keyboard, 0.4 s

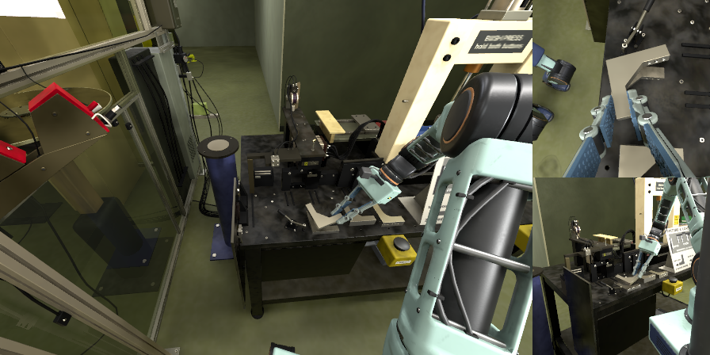R 244 534 441, -54 84 -4, -36 -19 91, 20. Base. Camera 610, 0 65 76, 100 0 0

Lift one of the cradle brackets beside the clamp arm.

> d2 r9 w7 i11 q11 l5 x19
